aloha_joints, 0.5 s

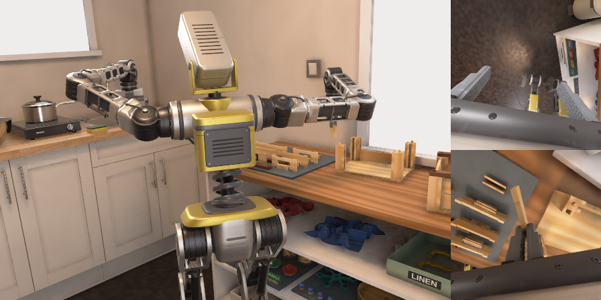R joints 124 96 -104 93 -92 109 16, 315 -553 173, 1 0 -100, -31 -95 0, 6. L joints 125 49 -110 89 -67 98 -143, 464 275 251, 0 0 -100, 0 -100 0, 110. Torso joints 343. Base. Camera -1210 226 509, 95 -19 -25, -21 -98 -6
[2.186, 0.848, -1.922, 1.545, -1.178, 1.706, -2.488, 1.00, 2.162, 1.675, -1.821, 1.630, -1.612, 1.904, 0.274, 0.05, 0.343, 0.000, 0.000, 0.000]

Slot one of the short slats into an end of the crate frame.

[2.185, 0.849, -1.923, 1.546, -1.179, 1.704, -2.488, 1.00, 2.145, 1.794, -1.697, 1.666, -1.659, 2.009, 0.537, 0.00, 0.344, 0.000, 0.000, 0.000]
